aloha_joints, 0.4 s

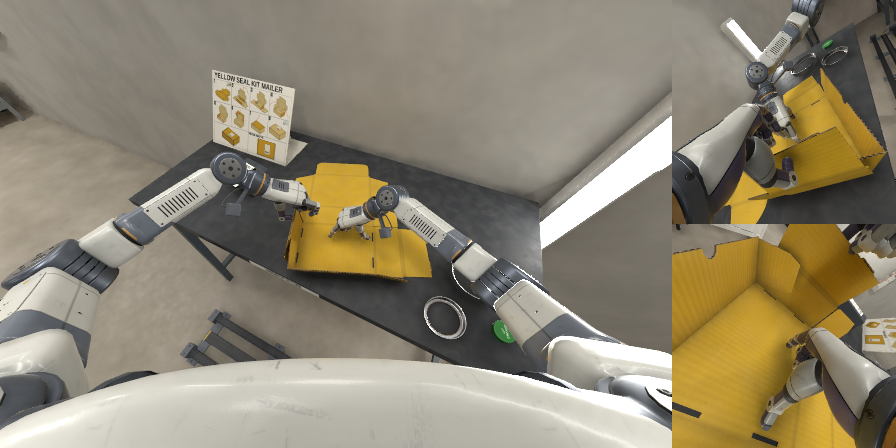R joints 40 23 -52 78 75 -64 -55, 537 -37 10, 2 6 -100, 8 100 6, 81, tips 14 -22 116, 15 103 124, 6 44 75, -10 40 67, -21 39 59. L joints 51 44 -57 98 99 -61 -50, 505 96 151, 2 -21 -98, -6 98 -21, 28, tips 16 -18 106, 16 -77 108, 6 -44 74, -10 -40 66, -22 -39 60. Torso joints 805. Base. Head 0 54. Camera 118 0 647, 59 0 -80, 0 -100 0
[0.888, 0.774, -1.003, 1.716, 1.725, -1.063, -0.865, 0.29, 0.016, -0.018, 0.106, 0.016, -0.077, 0.108, 0.006, -0.044, 0.074, -0.010, -0.040, 0.066, -0.022, -0.039, 0.060, 0.696, 0.399, -0.902, 1.357, 1.309, -1.111, -0.954, 0.84, 0.014, -0.022, 0.116, 0.015, 0.103, 0.124, 0.006, 0.044, 0.075, -0.010, 0.040, 0.067, -0.021, 0.039, 0.059, 0.805, 0.000, 0.000, 0.000, 0.002, 0.938]

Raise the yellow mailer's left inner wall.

[0.900, 0.863, -0.935, 1.687, 1.834, -1.151, -0.953, 0.30, 0.016, -0.016, 0.106, 0.016, -0.078, 0.108, 0.006, -0.044, 0.074, -0.010, -0.040, 0.066, -0.021, -0.039, 0.059, 0.687, 0.385, -0.918, 1.305, 1.296, -1.106, -0.975, 0.68, 0.017, -0.016, 0.120, 0.017, 0.091, 0.127, 0.006, 0.044, 0.075, -0.010, 0.040, 0.067, -0.022, 0.038, 0.060, 0.803, 0.000, 0.000, 0.000, 0.003, 0.937]
